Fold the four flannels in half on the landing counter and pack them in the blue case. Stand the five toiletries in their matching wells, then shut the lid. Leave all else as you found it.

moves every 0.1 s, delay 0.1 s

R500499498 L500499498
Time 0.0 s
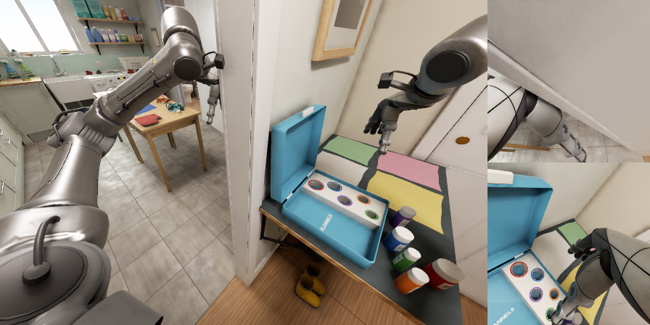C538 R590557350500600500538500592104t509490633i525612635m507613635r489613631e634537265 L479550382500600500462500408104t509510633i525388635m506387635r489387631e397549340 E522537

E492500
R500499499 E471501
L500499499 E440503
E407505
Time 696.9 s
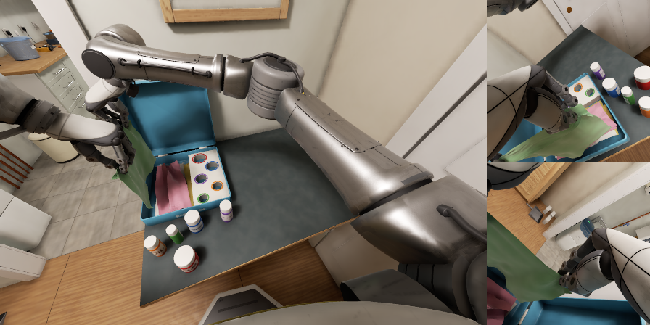C547 R402572359491596528406500467000t517543634i526554636m506551636r489551632e514535336 L419578319499600504406501466000t518455633i530446635m507445635r489448631e346529240 E488546

Rt501514495 Lt503472486
Rt501514495 Lt503472486
Rt501514495 Lt503472486
Rt501514495 Lt503472486
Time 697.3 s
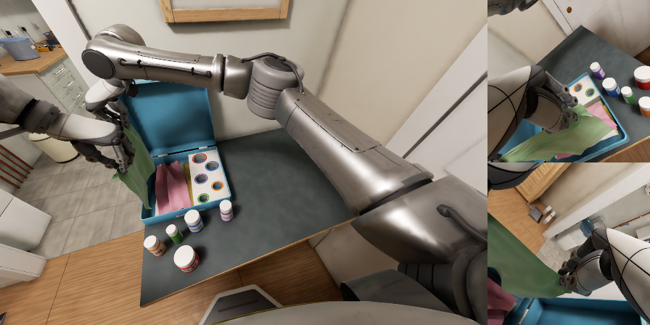C547 R402572359491596528406500467000t517543634i526554636m507551636r489551632e514535336 L419578319499600504406501466000t518455633i530446635m507445635r489448631e346529240 E488546

Rt501514495 Lt503472486
Rt501514495 Lt503472486
Rt501514495 Lt503472486
Rt501514495 Lt503472486
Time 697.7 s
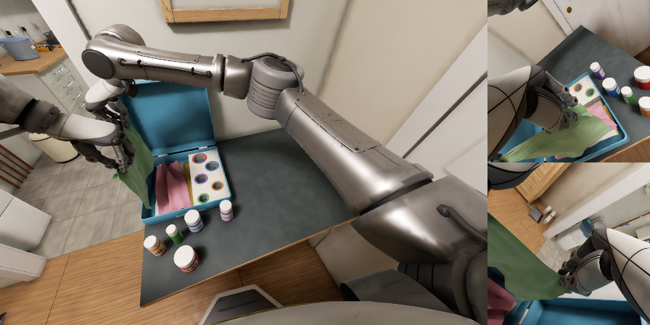C547 R402572359491596528406500467000t517543634i526554636m507551636r489551632e514535336 L419578319499600504406501466000t518455633i530446635m507445635r489448631e346529240 E488546

Rt501514495 Lt503472486
R501502499t501514495 L502502499t503472486
R502506500t501514495 L502506499t503472486
R503510500t501514495 L503510499t503472486
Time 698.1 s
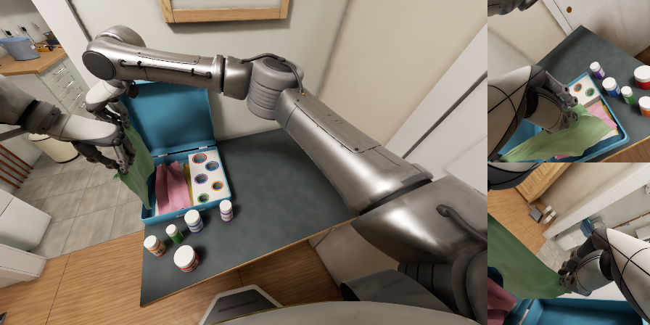C547 R401573359491596528406500467000t517543634i526554636m507551636r489551632e514536336 L419579320499600504406501466000t518455633i530446635m507445635r489448631e346529240 E488546

R503512500t501514495 L504513500t503472486
R505514501t501514495 L506514500500500501500t503472486
R507516501t501514495 L507515500t503472486
R508515502t501516494 L507516501t503472486
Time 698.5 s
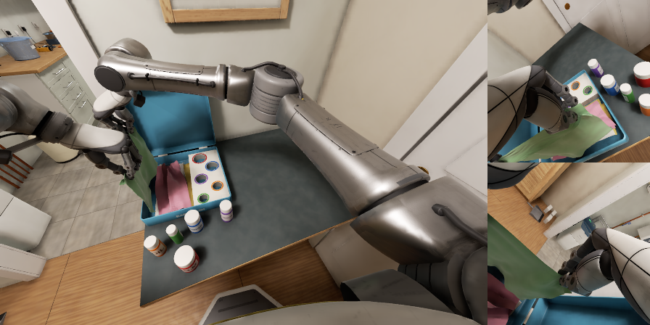C547 R403580360491596528406500467000t517543634i526554636m507551636r489551632e515539337 L421585320499600503406500466000t518455633i530446635m507445635r489448631e346531241 E488546

R509515502t502519492i496485494m499493496 L508515501t503472486
R511515502500499500500t502522491i495484493 L510514502t503472486
R513513503t503525488i494483492m499492495 L511513502t503472486
R515512504t502517493i493490496m500494497e512506504 L511513502t503472486
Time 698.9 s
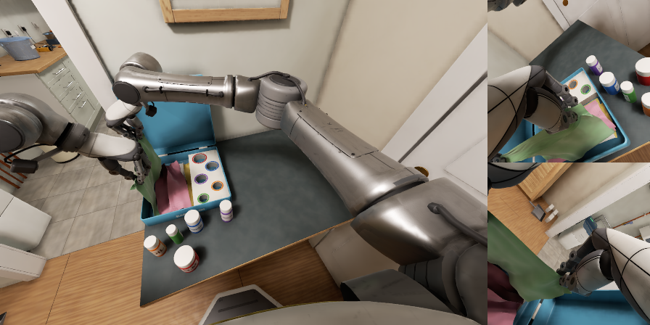C547 R407587361490596528406500466000t517543634i529552635m506551635r489551632e519544339 L424592321498600503406500466000t518455633i530446635m507445635r489448631e346535245 E488546

R514511504t501514495i494491496m500495497 L512512502t503472486
R514511504499500500500t501515494i496488495m500494497 L512510502t503472486
R515511504t502519493i496486494m500493497 L512510503t503472486
R516510505499500500500t502522491i494485493m500492496 L513510503t503472486e504507515
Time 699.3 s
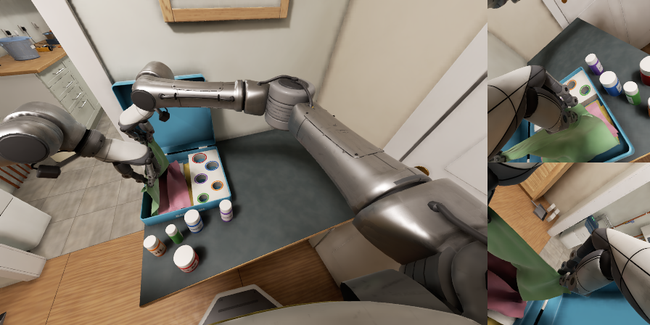C547 R412592363490596527406500466000t517543634i527553636m506551635r489551632e525546341 L428597323498600503406500466000t518455633i530446635m507445635r489448631e346538249 E488546

R516509505t503525489i493483493 L514509503t503472486
R516509504499500499500t503528487i492483492m499490495 L514509503t503472486
R516509504499500499500t502521491i493488494m499493496 L513509503t503472486
R515510505t502522491i494487494m500493496 L513509503t503472486
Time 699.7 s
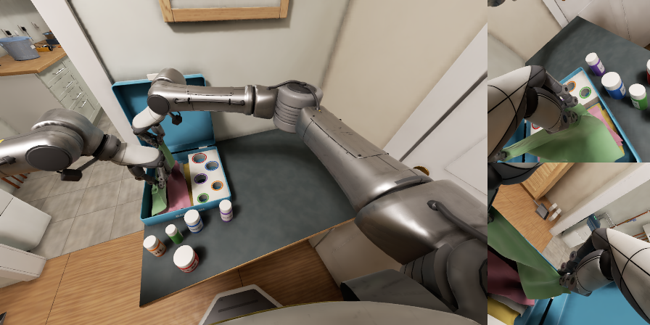C547 R419596365491596526406500466000t517543634i527552635m505551636r489551632e531550342 L434602324498600503406499466000t518455633i530446635m507445635r489448631e347542255 E488546

R515510505499500500500t503525489i494484492m501492495 L513509503t503472486
R516510505t503528487i493481491m500491495 L512509503t503472486
R515510504498500499500t504531485i492480491m499489494 L513509502t503472486
R515510504t504531485 L512510502t503472486
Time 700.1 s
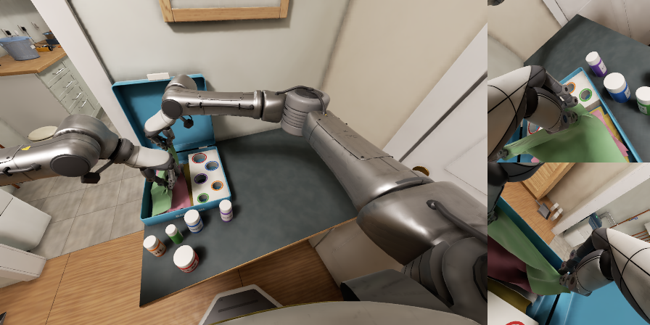C547 R425601367491597524406500466000t517543634i527553635m505551636r489551632e536553343 L438606326498600503406499466000t518455633i530446635m507445635r489448631e349546260 E488546

R515511505t504531485 L512510502t503472486
R515511505499500500500t504531485 L512509503t503472486
R515510505499500499500t504531485 L512509503t503472486
R515510504499500498500t504531485 L512510502500500499500t503472486
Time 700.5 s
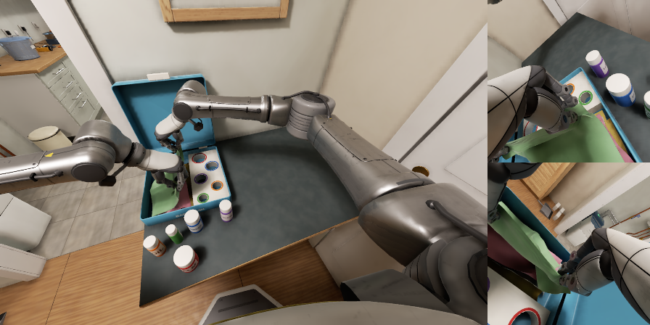C547 R431606370492597522406500466000t517543634i527553635m507551636r489551632e541556344 L443611328498600503406500467000t518455633i530446635m507445635r488448632e351550265 E488546

R514510504500500497500t504531485e505501500 L511510502501500497500t503472486
R512509504500500497500t504531485e502500500 L510509502502500497500t503472486
R510508503500500497500t504531485 L509508501501500498500t503472486
R509506502t504531485 L507506500501500498500t503472486
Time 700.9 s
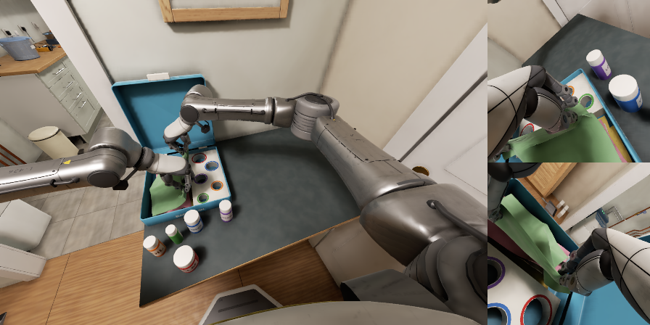C547 R436611371496598521406504466000t517543634i527553635m507551636r489551632e544558344 L448615329502600504406503467000t518455633i530446635m507445635r488448632e353556268 E488546

R507503502t504531485 L505504500t503472486
R504500501501500499500t504531485 Lt503472486
Rt504531485 Lt503472486
R500499499500500500500t504531485 Lt503472486
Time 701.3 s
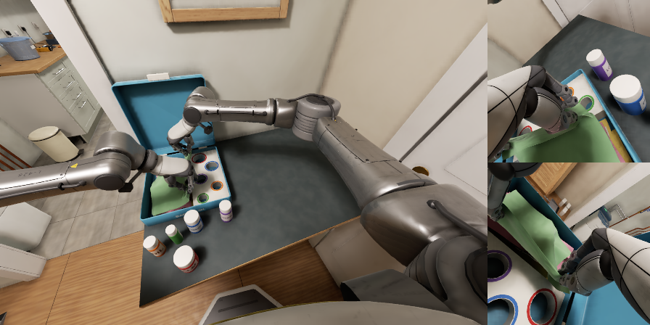C547 R439613372498598522406506466000t517543634i527553635m507551636r489551632e545558344 L449617330503600505406505467000t518455633i530446635m507445635r488448632e353558269 E488546

Rt504531485 Lt503472486
Rt504531485 Lt503472486
Rt504531485 Lt503472486
Rt504531485 Lt503472486
R498498499500500501500t504531485 L500500499t503472486
R495498499500500502500t504531485 L499501499499499501500t503472486
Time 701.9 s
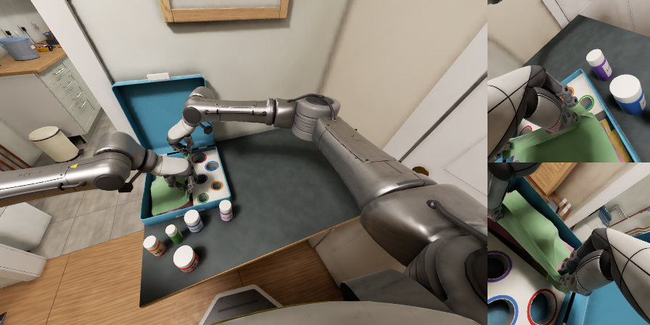C547 R439613372498598521406505466000t517543634i527553635m507551636r489551632e545558344 L449617330503600505406505467000t518455633i530446635m507445635r488448632e353558269 E488546

R493499498500500503500t504531485 L497502498499499502500t503472486
R492499498501500504500t504531485 L496503498499499503500t503472486
R491499497501500504500t504531485 L495503497499500504500t503472486
R489500496500500504500t504531485 L494503496499500504500t503472486
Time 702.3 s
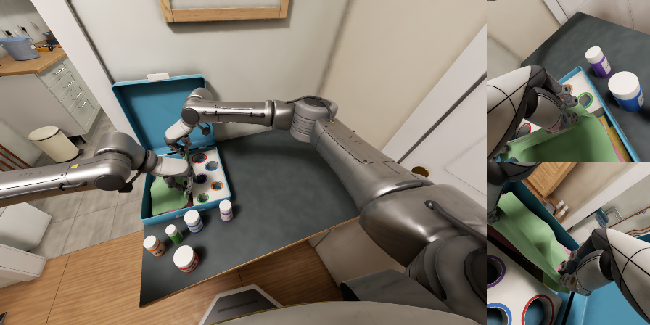C547 R435613372494598521406502466000t517543634i527553635m507551636r489551632e544560344 L448618330501600504406502466000t518455633i530446635m507445635r488448632e353558269 E488546

R488501495500500504500t504531485 L493502496499500503500t503472486
R488502495500500504500t504531485 L492502496499500503500t503472486
R489502496500500504500t504531485 L492502496499500503500t503472486
R490503496501500503500t504531485 L493502495499500503500t503472486
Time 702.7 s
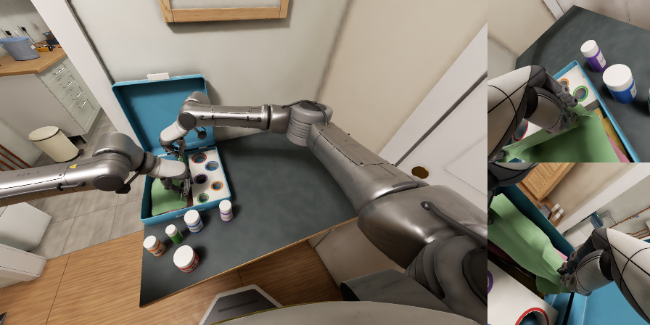C547 R430614370489597521406496466000t517543634i527553635m507551636r489551632e542562343 L444620329496600502406497466000t518455633i530446635m507445635r488448632e353557268 E488546

R490505495501500502500t504531485 L493503495t503472486
R490506495500500502500t504531485 L493504495499499502500t503472486
R490507496500500503500t504531485 L492505495499499502500t503472486
R491508496t504531485 L493505496499500502500t503472486
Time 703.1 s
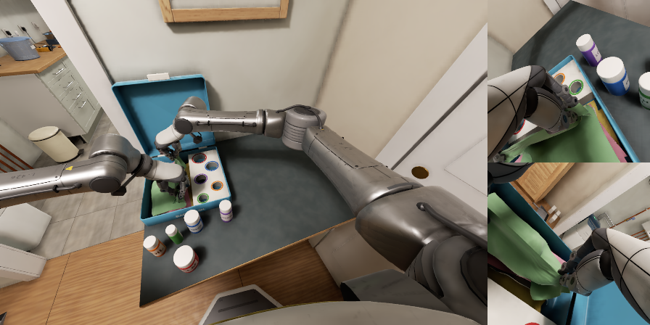C547 R425616368486597521406493466000t517543634i527553635m507551636r489551632e538565342 L440621327493600501406494466000t518455633i530446635m507445635r488448632e352556266 E488546

R493508497501500502500t504531485 L494506496t503472486
R494509497501500502500t504531485e493505498 L494507496499500502500t503472486
R494510496501500502500t504531485 L494507496t503472486
R495509497501501503500t504531485 L495506496500500502500t503472486
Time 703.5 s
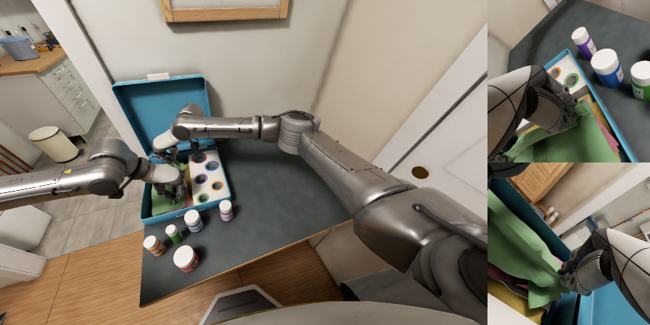C547 R421621367483596521406491466000t517543634i527552635m507551636r489551632e536568341 L437624326491600500406491466000t518455633i530446635m507445635r488448632e351557265 E488546

R496509498t504531485 L495506496500500502500t503472486
R498509498t504531485 L497506497t503472486
R499506499500500501500t504531485 L498504498499500501500t503472486
R499504499t504531485 L499502498t503472486
